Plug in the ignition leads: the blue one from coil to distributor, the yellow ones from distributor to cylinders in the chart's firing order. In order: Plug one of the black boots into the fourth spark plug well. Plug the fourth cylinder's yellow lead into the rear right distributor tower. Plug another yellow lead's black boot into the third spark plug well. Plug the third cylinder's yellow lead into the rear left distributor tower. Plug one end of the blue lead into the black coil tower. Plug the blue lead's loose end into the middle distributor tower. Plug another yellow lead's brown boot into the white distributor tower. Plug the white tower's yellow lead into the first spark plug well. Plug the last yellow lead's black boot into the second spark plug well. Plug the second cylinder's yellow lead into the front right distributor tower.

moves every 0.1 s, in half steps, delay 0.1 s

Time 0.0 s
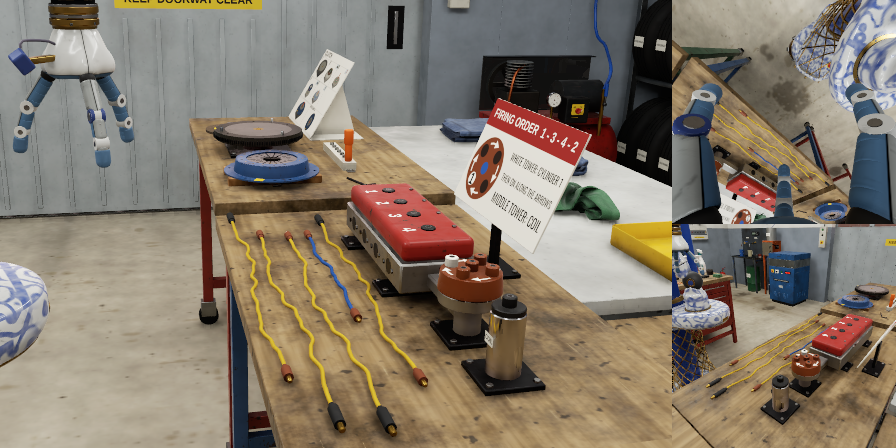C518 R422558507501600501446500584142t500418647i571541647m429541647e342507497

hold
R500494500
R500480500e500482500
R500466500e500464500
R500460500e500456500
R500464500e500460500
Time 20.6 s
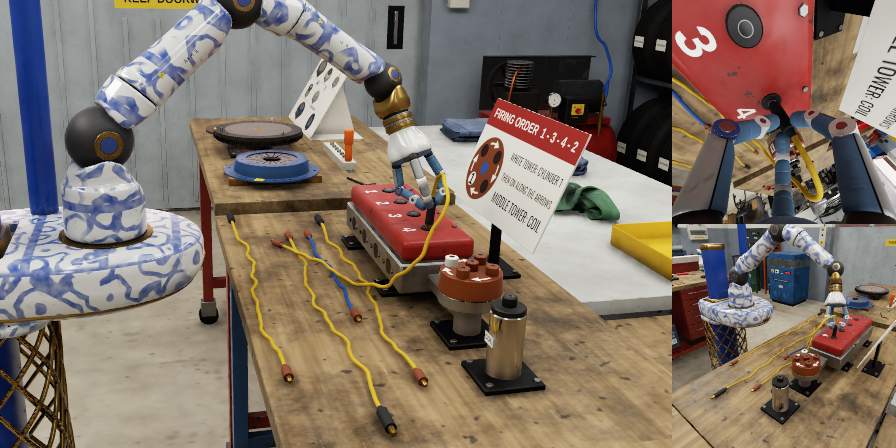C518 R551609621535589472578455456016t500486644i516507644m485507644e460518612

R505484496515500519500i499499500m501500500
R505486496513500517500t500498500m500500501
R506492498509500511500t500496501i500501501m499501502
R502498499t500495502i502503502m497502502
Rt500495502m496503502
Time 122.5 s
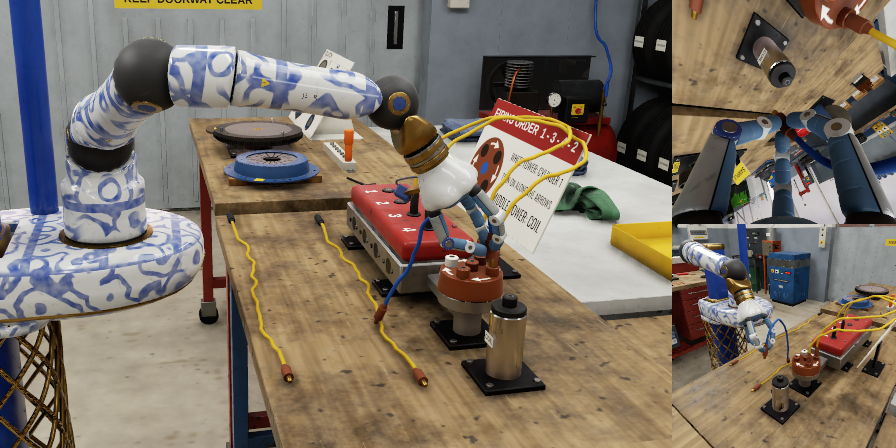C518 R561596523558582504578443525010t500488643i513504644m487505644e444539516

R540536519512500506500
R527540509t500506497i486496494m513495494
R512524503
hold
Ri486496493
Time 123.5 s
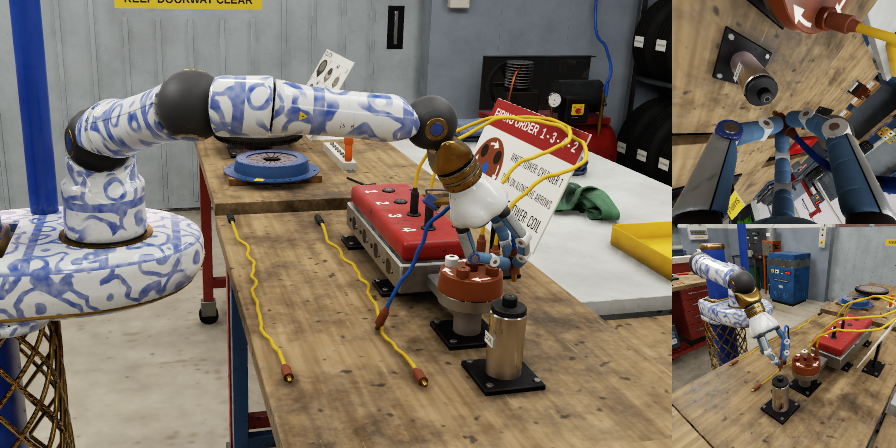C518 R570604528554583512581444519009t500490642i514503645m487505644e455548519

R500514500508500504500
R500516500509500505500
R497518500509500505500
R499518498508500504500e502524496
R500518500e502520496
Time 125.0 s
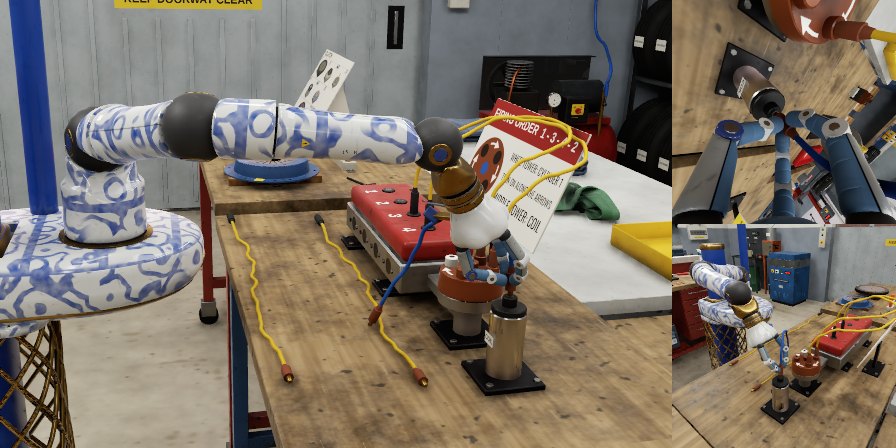C518 R570611528551584520583446514009t500491642i514503645m487505644e457555518

R500506500
R500508500
R500510500496502498500
R500508503493500498500
R500506500504500505500
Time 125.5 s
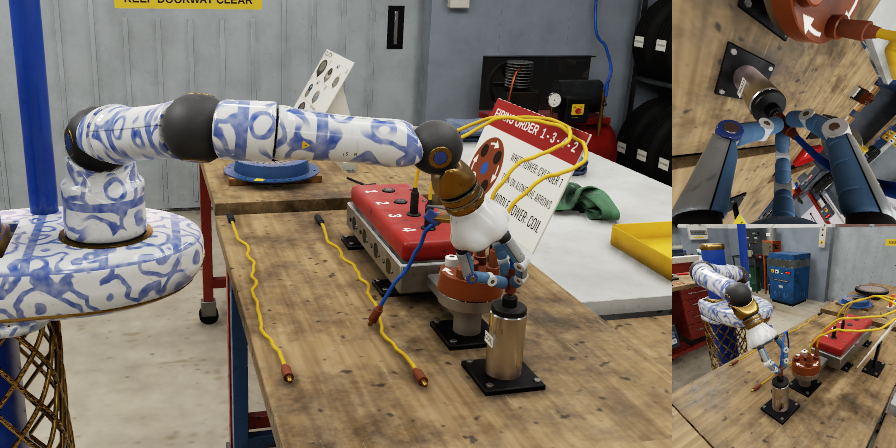C518 R570612528551584520583446514008t500491642i514503645m487505644e457555518

R504508495513500510500
R506508498505500509500
R502508503494500505500t500503499m513494494
R500508503495500496500i484497492
R497508500501500492500
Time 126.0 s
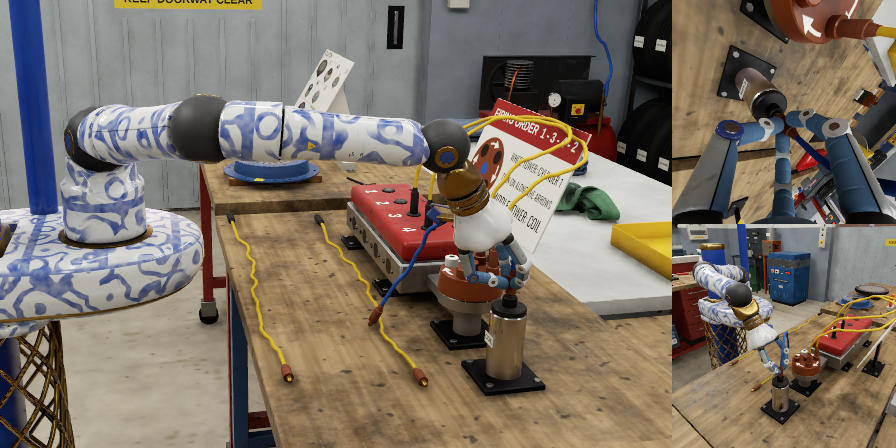C518 R570613528548585520585449513008t500491642i514503645m487505644e460556520

R497508500502500493500m513493493
hold
R500506500
hold
hold
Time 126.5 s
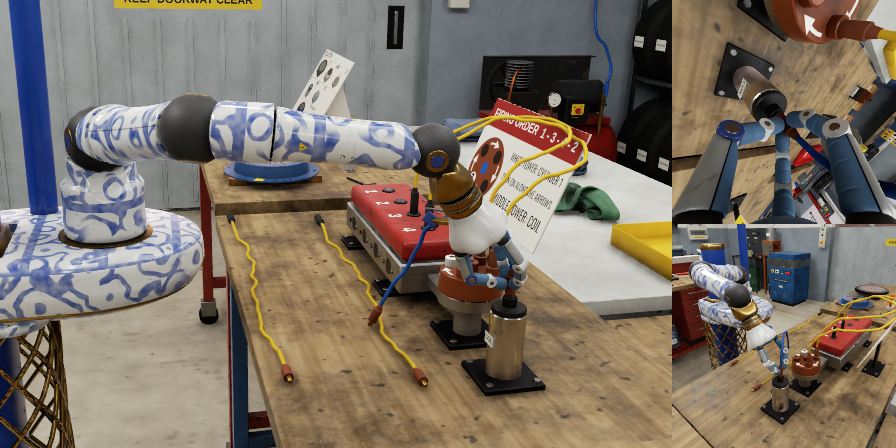C518 R570613528552583520582445513008t500492642i514504645m487505644e456556517

hold
R500502500t500501499i490497495m508497496
R500498500500500503500t500501500i498499500m502500500
R506488501496500511500t500499500i501500500m499501500
R511476501492500519500t500498500i501501500m499501500
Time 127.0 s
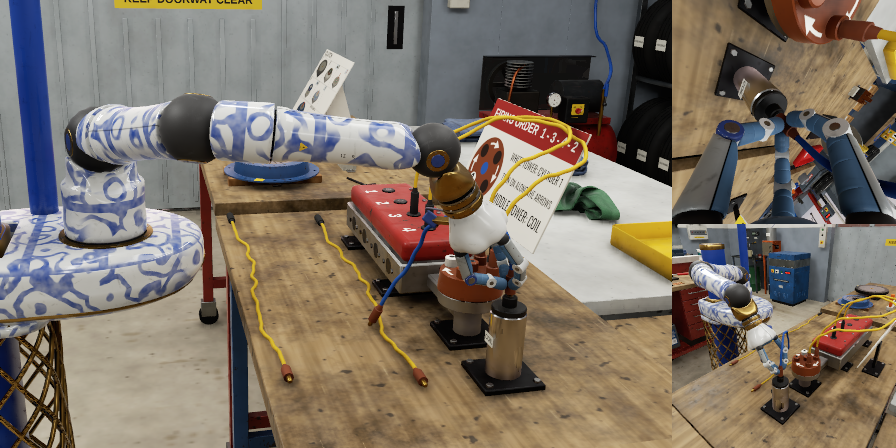C518 R570613528552583520583445513008t500492642i514504645m487504644e457556518

R515470503490500523500t500498500i501502499m498502500
R512472503490500520500t500498500i501502499m498502500
R507482502494502512500t500498500i502502500
Rt500496501i503504501
Rt500494502i503506501m498502501
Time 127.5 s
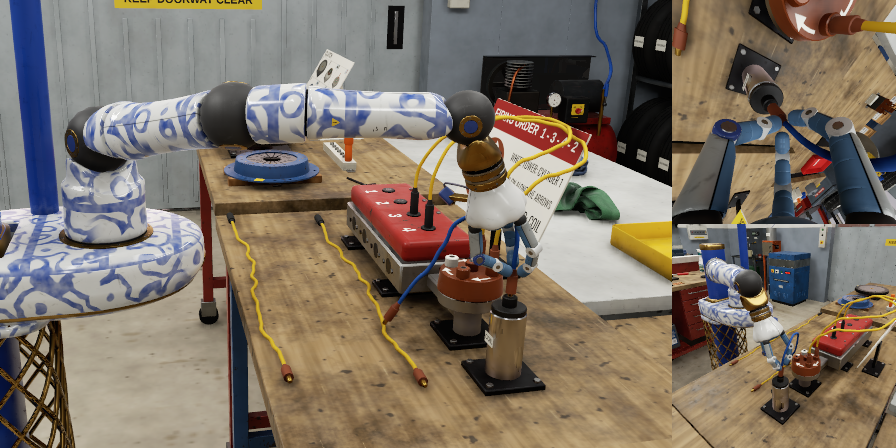C518 R572607529537591515590460516014t500488643i516505645m485506644e469553530

Rt500496504i499504502m499503503
Rt500499503i497501501m501501502
Rt500502502i496499501m503500501
Rt500504500i495498500m505498500
Rt500505500i495498500m505498500
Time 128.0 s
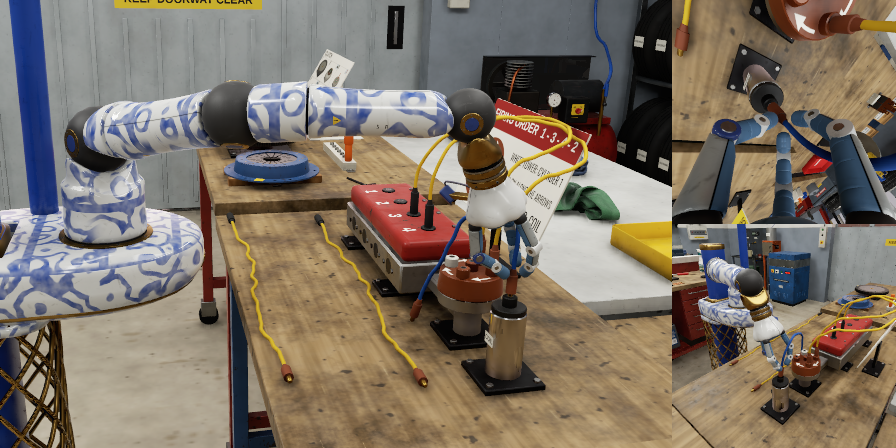C518 R572607528537592514591461516019t500484647i516508647m484509647e469553531

Rt500505500i495497500m505497500
Rt500501500i498499499m502499499
R500500500t500506497i491495495m508495496
R500502500t500507497i491494495
R494508499
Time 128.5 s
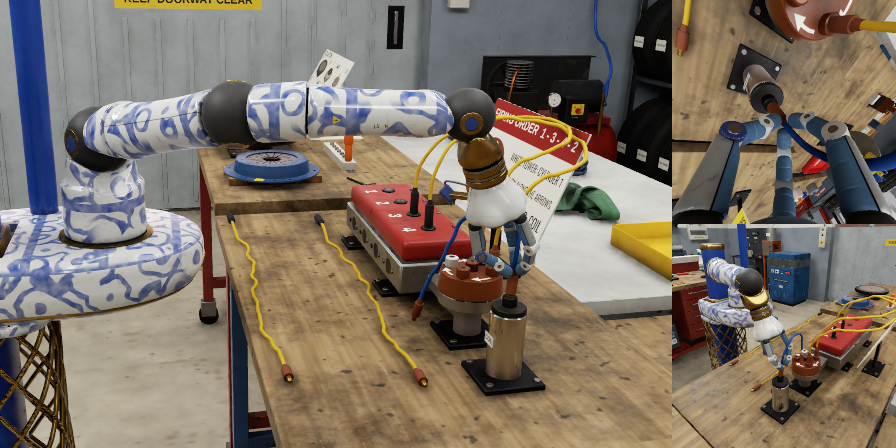C518 R572607529537592514591461516008t500488647i511507647m491505646e469553531

R490516497
R493528498
R499538498
R500542500
R500548500t500504498i492493496m505495498
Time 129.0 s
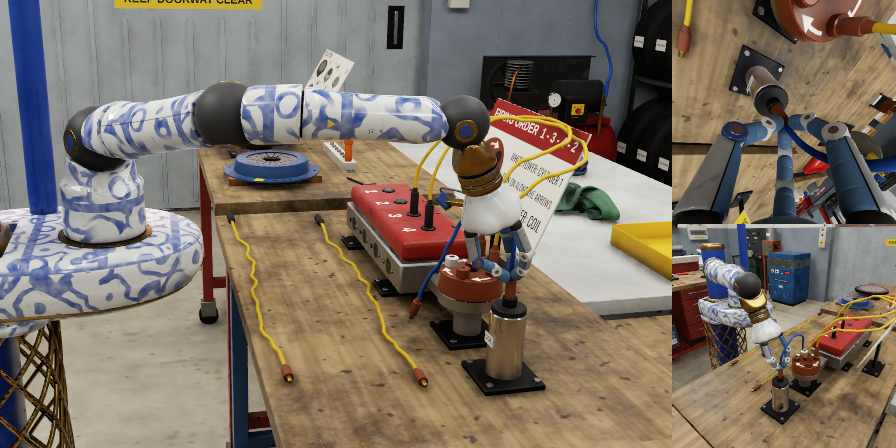C518 R571609528538592514590460516005t500492645i510509646m492507645e467553528

R500544500i490491495m507492497
R504536499t500499502i488490494m509491495
R509536498t500496503i491491495m506492496
R514534499m506492497
R515534503i491492495
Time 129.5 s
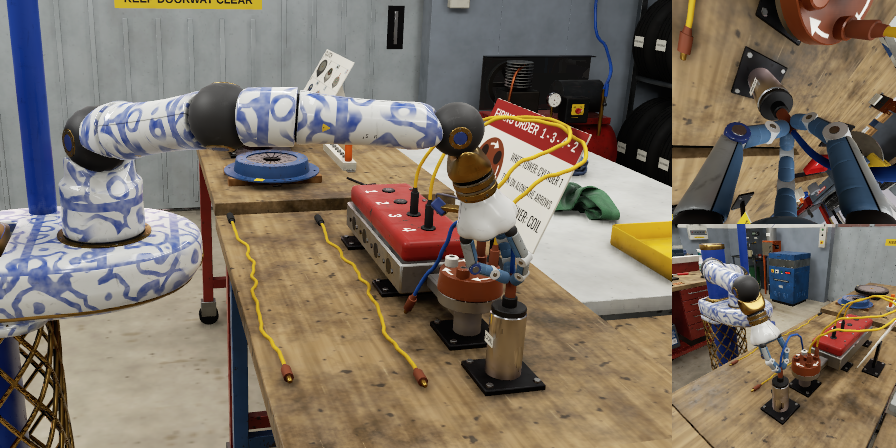C518 R569611528538591514590460516005t500498641i512510647m491510646e466554527

R515536506
R511536507e508522501
R507536509
R506536508
R506536508501498504500
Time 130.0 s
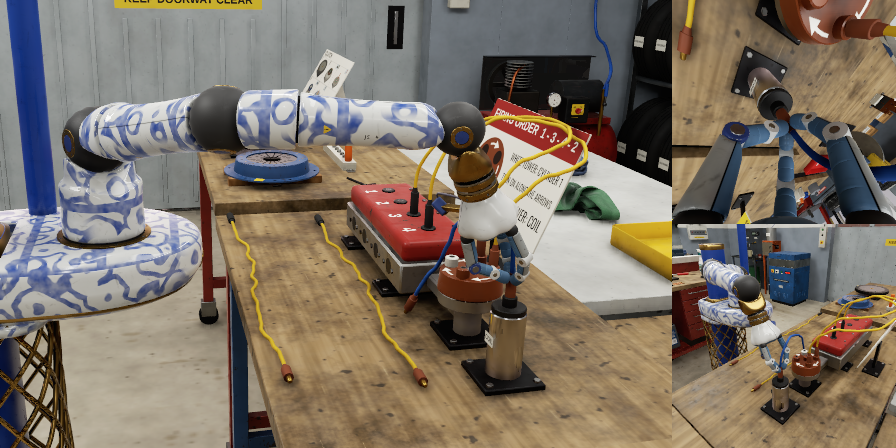C518 R569611528538591514590460515005t500498641i512510647m491509646e466554527

hold
hold
R505524506
R504512505
R501502502
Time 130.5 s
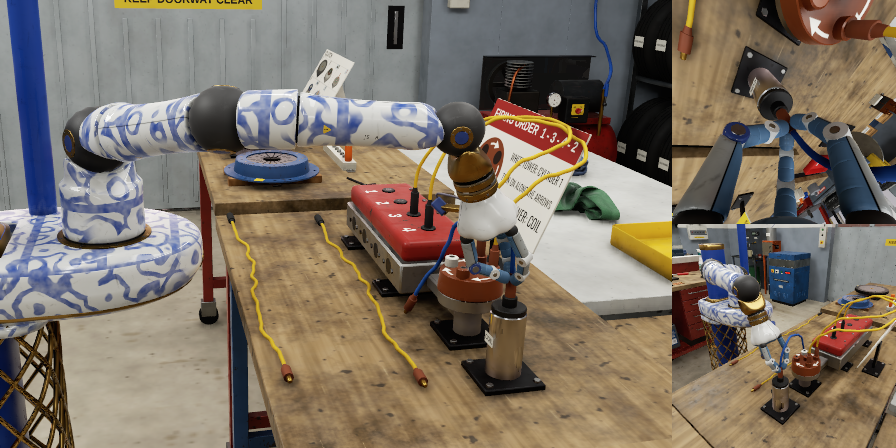C518 R569611528538591514590460516005t500498641i512510647m491509646e466554527

R498496501t500498502i490492495m508493496
R497496500t500500501i489492494m509493495
R497498500i489494494
Rt500496501i494498496m506497496
Rt500488503i502503499m497502499
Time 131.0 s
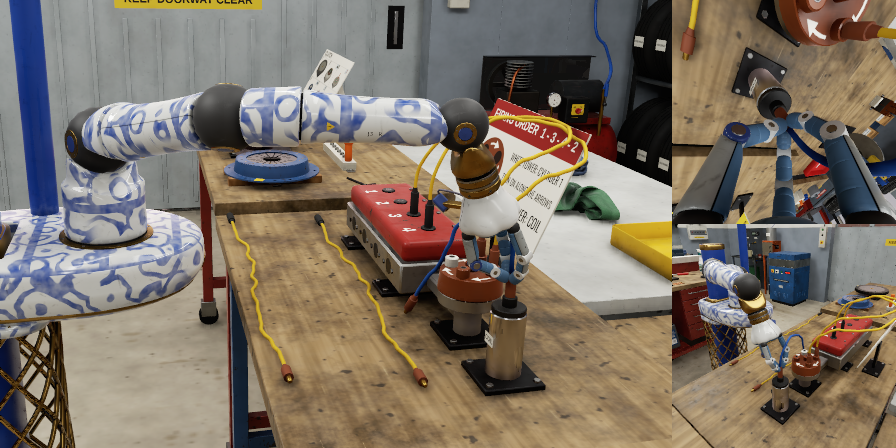C518 R570610528536592515591461516003t500495643i511505646m489506647e466554527

Rt500483503i508506500m491505500
Rt500486502i509507500m491506500
Ri508506501
Ri506504501
Rm499500501
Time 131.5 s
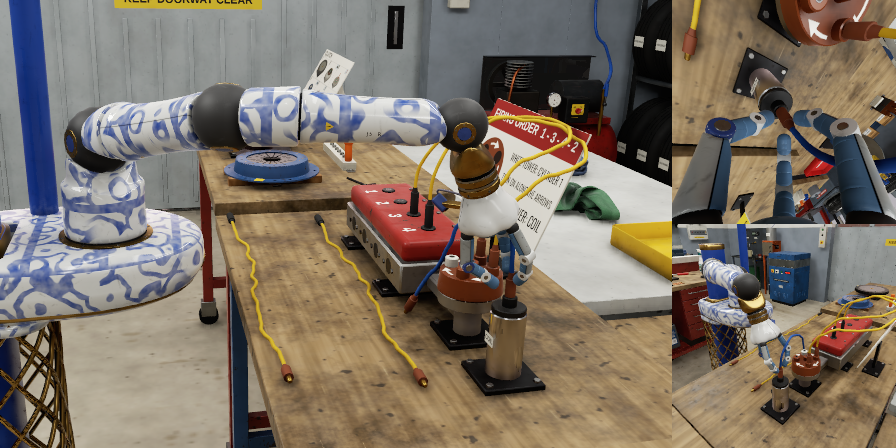C518 R569610528536592515591462516028t500478646i519511646m481511646e466553527

hold
hold
R494472499
R488444497i499500500
R484428502500500497500
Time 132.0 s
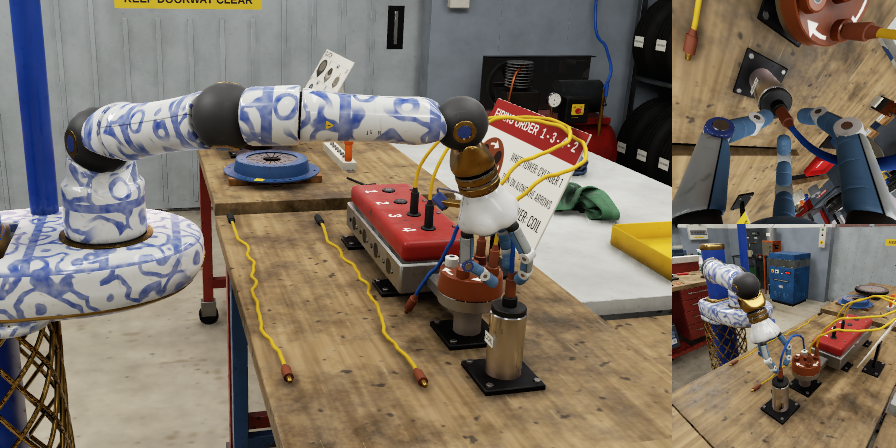C518 R569608528536592515591462516032t500477646i523513647m480511647e465552527

R489422511i498500500
R502430532i499500500
R516450556i499500500e518484529
R528484569i499499500
R531514567502500499500
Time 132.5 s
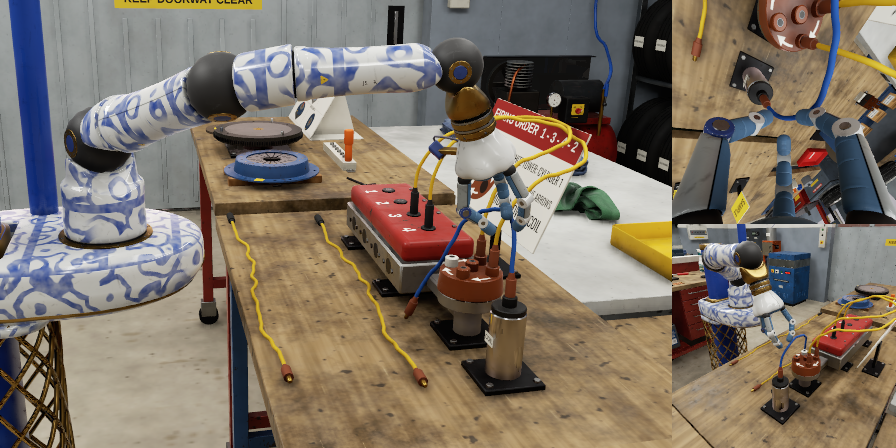C518 R568589534537592515590460516031t500477646i521512647m480511647e465543531

R525546552
R510568533
R476562518
R440544511
R418524502e431474440
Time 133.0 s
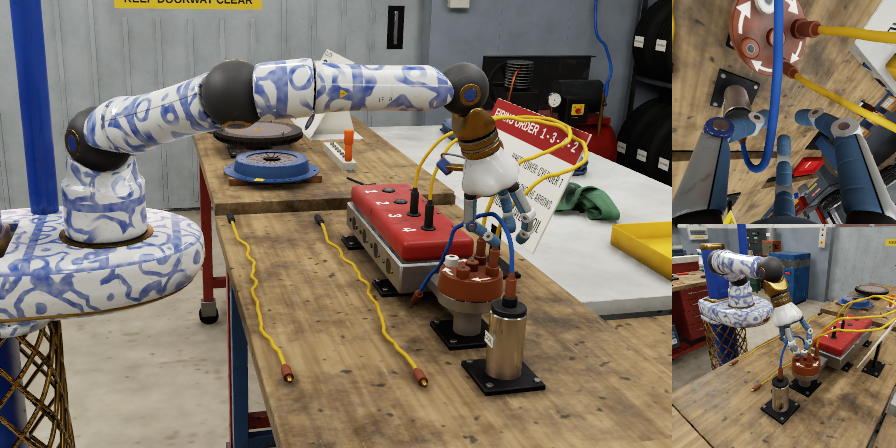C518 R572601547538591515590460516030t500477646i520512647m480511647e467546532

R414512496e426472446
R415502485m500500499e423470453
R415496475e424472460
R422480472e427472468
R430462475
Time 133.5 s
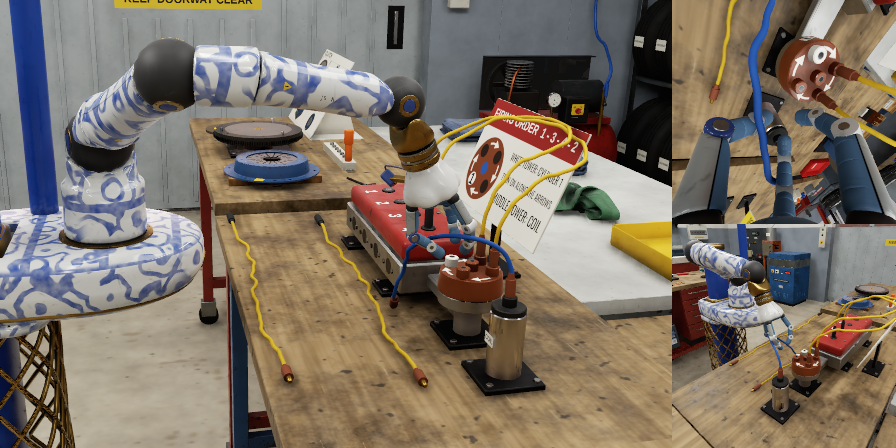C518 R549604545539591515590459516030t500477646i520511647m481512646e446537518

R446440486
R462426497m500497500
R474430502m499496500e472472506
R480446503e481482505
R488468501m500495499
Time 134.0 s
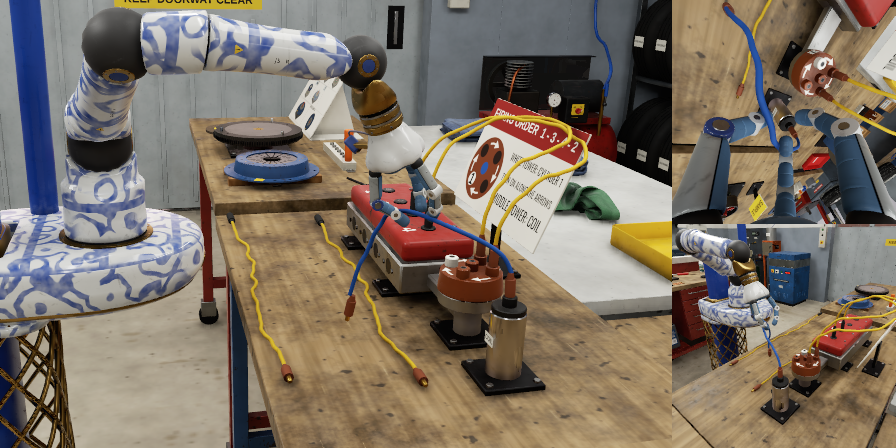C518 R536590542538591515590459516031t500477646i520511647m480515647e432528517

R496488501m500495499
hold
Rm501500500
Rm501502500
hold
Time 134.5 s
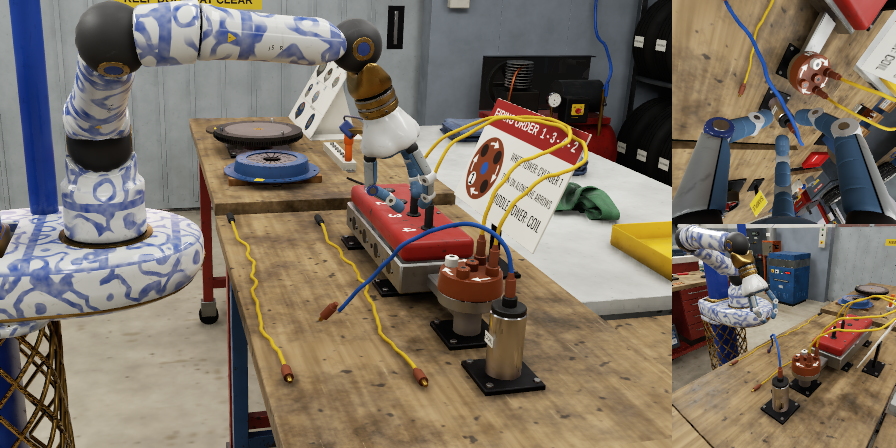C518 R534585542538591515590460516030t500477646i520511647m480509646e431526517

hold
hold
hold
hold
hold
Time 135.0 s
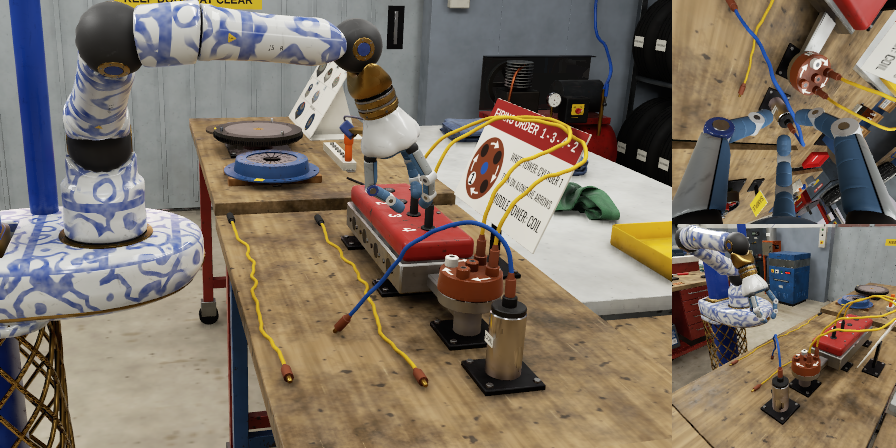C518 R534585542538591515590460516030t500477646i520511647m481511646e431526517

hold
R492514509499508506500
R482530519500518513500
R475542530501524517500
R471548535500528520500
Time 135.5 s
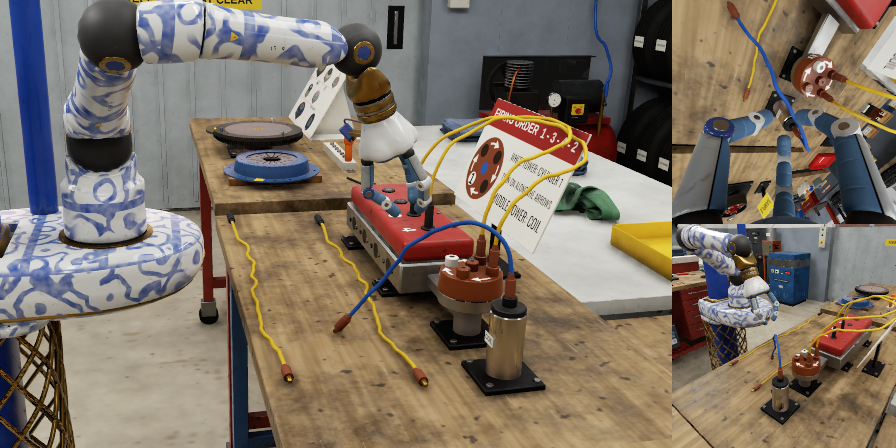C518 R533587543536592514592463512030t500477646i520511647m480511646e432525519

R470552536500532520500
R470552536500532520500e526490523
R468552534500530523500
R468552534500530523500
R470552536500530520500
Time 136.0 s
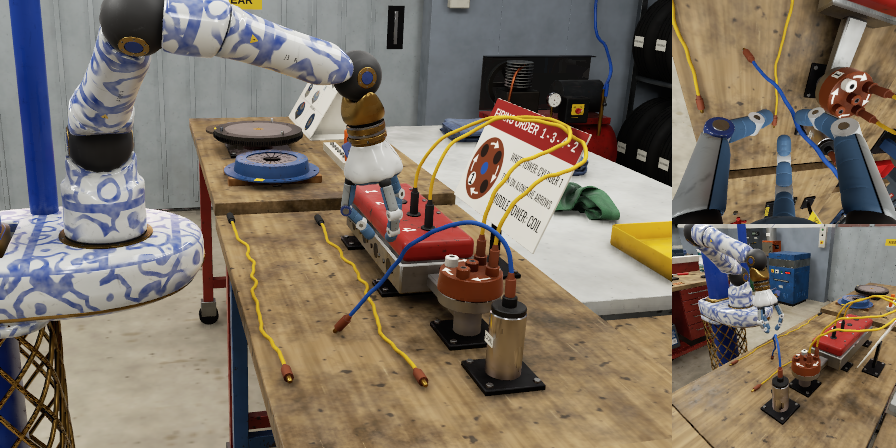C518 R524603554518598506597483482030t500477646i520511647m480511646e438520526

R470552536500530520500
R470552533500530520500e538512516
R472554532500530520500e540518512
R476564528501524517500e540524509
R482570522501518514500e538530506
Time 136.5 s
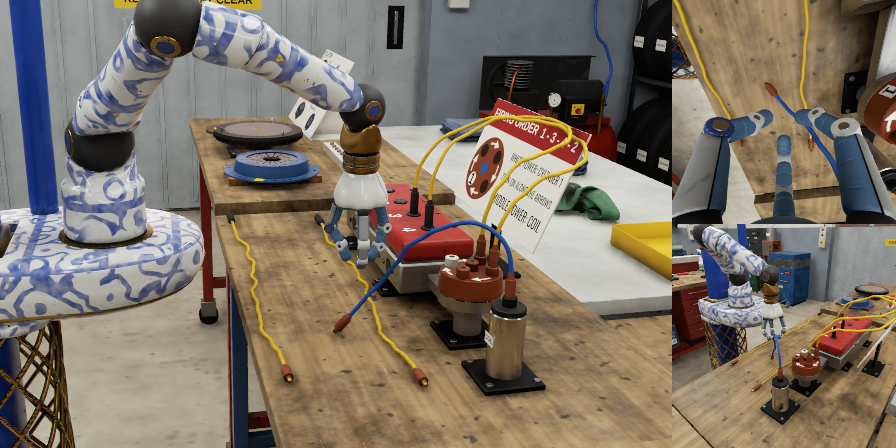C518 R515618563500600503589501454030t500477646i520511647m480511646e448522531

R490564513501510507500e530530500
R495552504
R498530501
R500510500
hold
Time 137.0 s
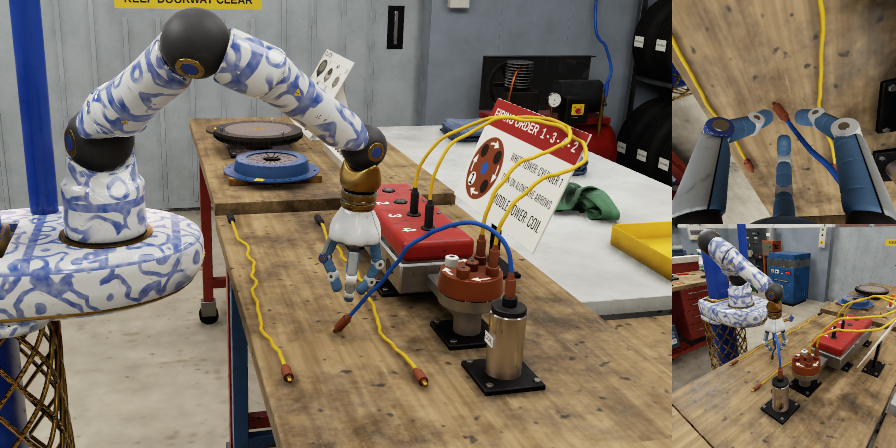C518 R512633566494600504584507447030t500477646i520511647m481511646e455529532

hold
hold
R491514495496502495500
R484530489495502491500
R485536491495502491500
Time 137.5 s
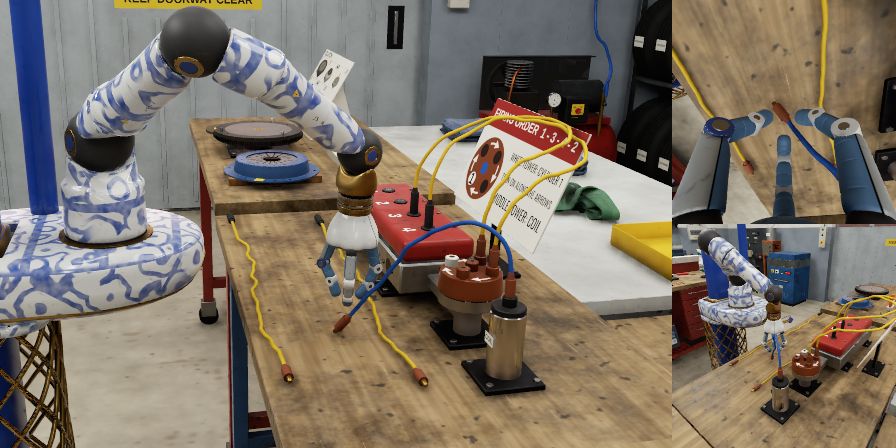C518 R511636566497600502584504446030t500477646i520511647m481511646e455528532

R491534495
R493530498499500498500
R497526500e509516495
R500524500
R500522500
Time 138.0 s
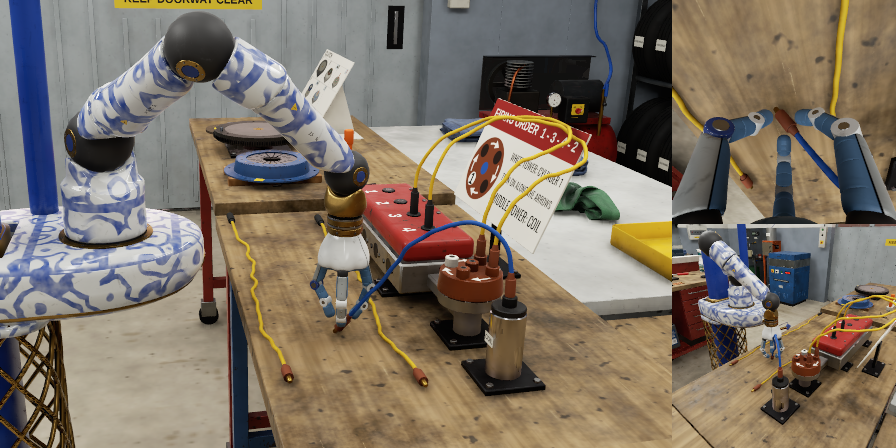C518 R510644564500600500584500445030t500477646i520511647m481511646e456530532

R500512500
hold
R500500500
Rt500501500i499499500
Rt500504498i494497497m505497498
Rt500502500i498499500m501499500
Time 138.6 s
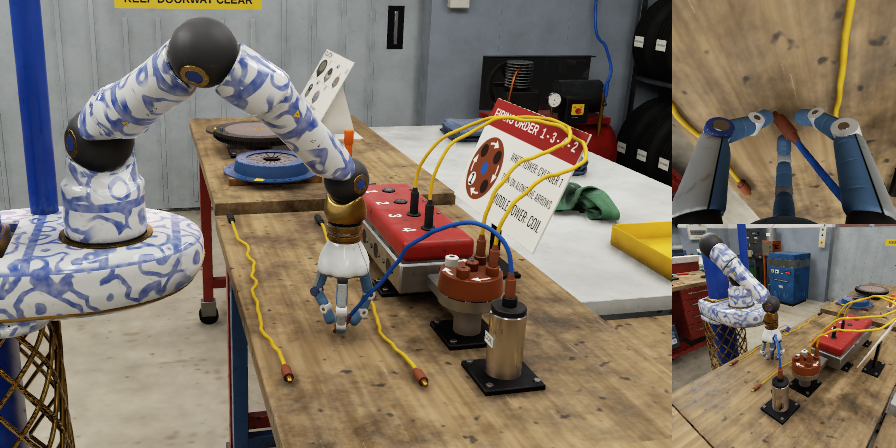C518 R510647564500600500584500445029t500478646i519511646m481511646e458532532

Rt500502499i497498499m503498499
Rt500506498i492496497m507496497
Rt500499500i500500501m500500501
Rt500503499i496498498m504498498
Rt500506497i491495495m510495495
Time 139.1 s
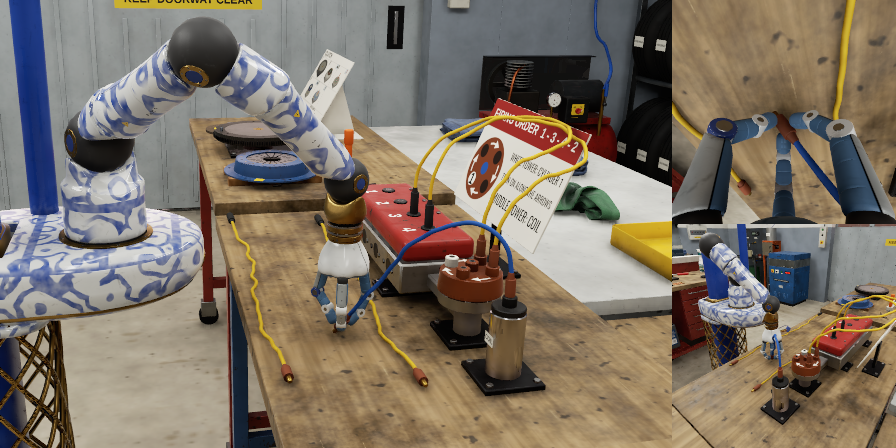C518 R510647564500600500584500445019t500481645i514508645m485508645e458532532

Rt500507498i491495496m509495496
Rt500507497i489494494m511494494
Ri489495494
Rm511495494
Ri489496494
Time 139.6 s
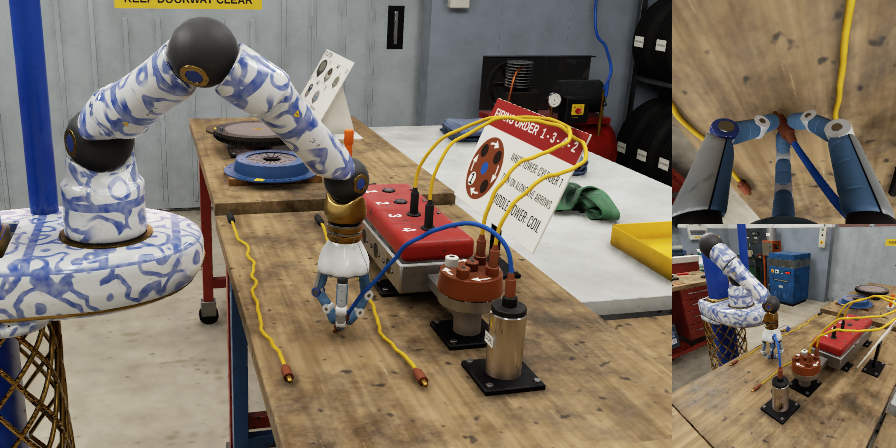C518 R510647564500600500584500445013t500485644i512506644m487506644e458532532

hold
hold
R500472500
R502444499499500498500
R505426496496498495500i489497495e466458506
R510414497495496494500e462454509
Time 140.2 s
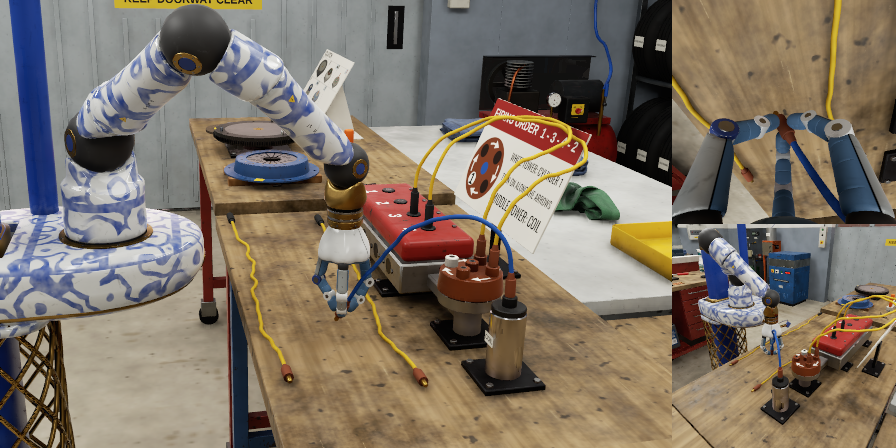C518 R510639564501600499584499446013t500485644i512506644m487506644e455528532

R518408494493494491500e459450516
R528406494491490485500m511496495e462452522
R540412497490482480500e467460520
R549424498491478479500m512496494e475472514
R554442498494474479500e485486504
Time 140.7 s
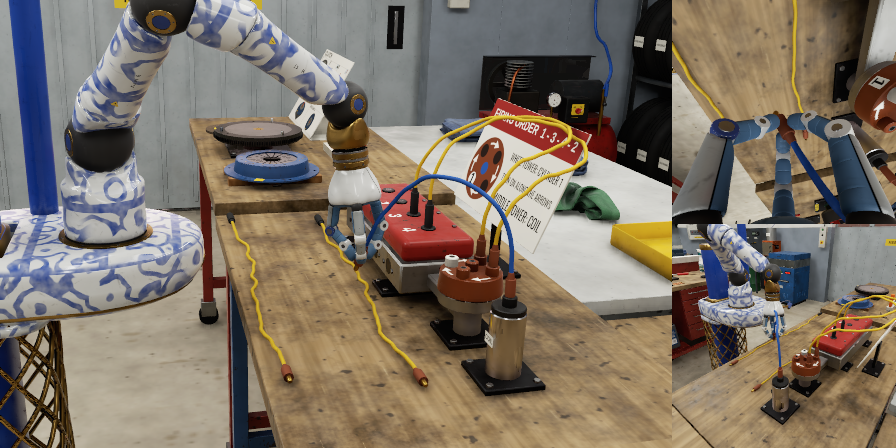C518 R518614563516598492588483456013t500486643i512506644m487506644e444515537

R558456500496472478500t500505498e493498498
R561462504498470478500e497506492
R561462504498470478500e499510488
R560464502497472477500e502510486
R560466502496472478500e505514484
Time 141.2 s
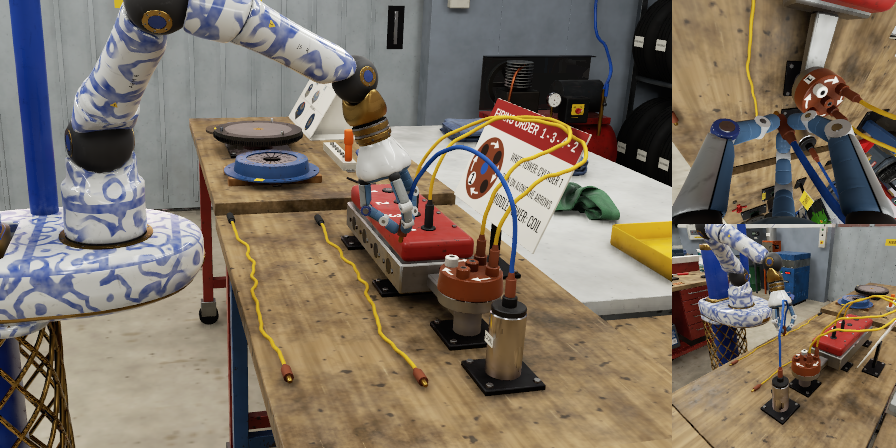C518 R535602563537593496591463482013t500486644i512506644m487507644e442514536

R560466502498470478500m512496494e507518482
R560470502498470478500i488497494e507524479
R557480502498470478500
R552496502500470480500
R550518502499476483500
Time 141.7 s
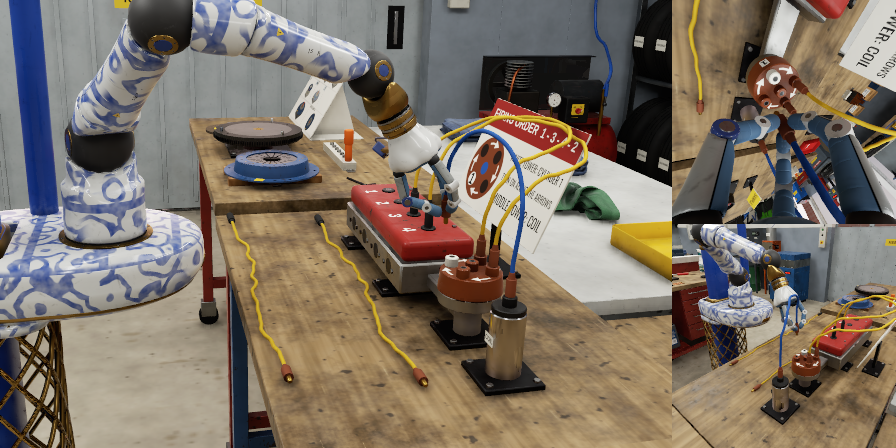C518 R552594563554584507584446508012t500486644i512507644m487507644e445521530

R546536505500482487500
R536544507499490493500m513497493
R525542506
R512526503e516520498
Rt500504498i488497494e504510495
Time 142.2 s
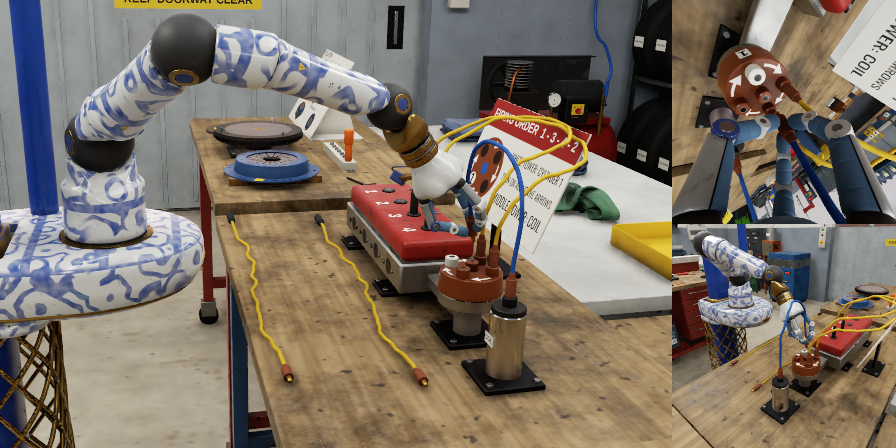C518 R562604565559580513578440518012t500486644i512507644m487507644e453530528

hold
hold
R501504502500500503500
R501510502498500507500
R501514502496500511500
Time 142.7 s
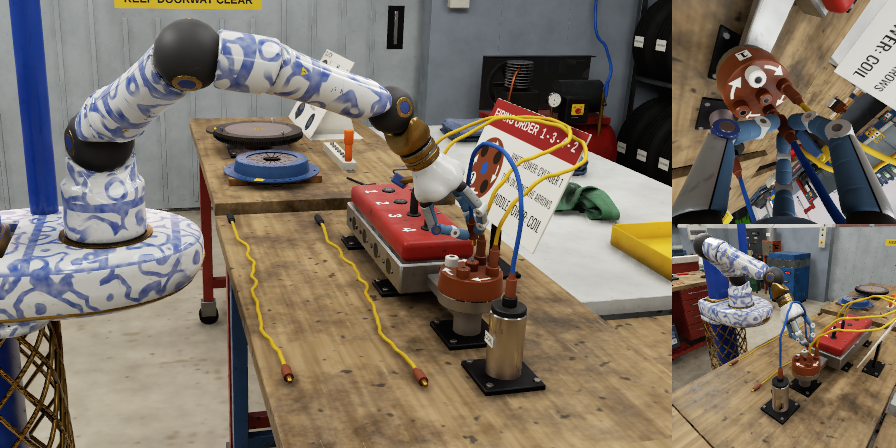C518 R562605565558581513579441518012t500486644i512507644m487507644e454532527

R503512500496500511500
R502512503496500508500i488498494
R501514502496500508500
R501514502496500508500m513497494
R503516500
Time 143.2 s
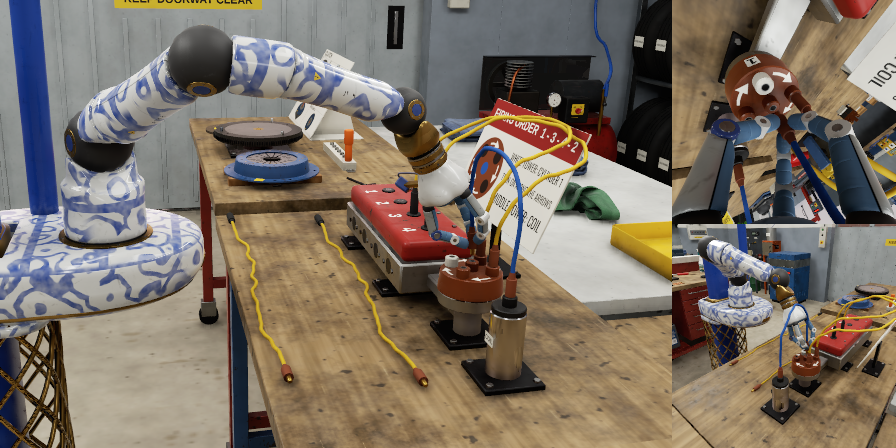C518 R562609565550586510584449520012t500486644i512507644m487507644e458534530

R500516500
R500512500
R500506500
hold
Ri487497494
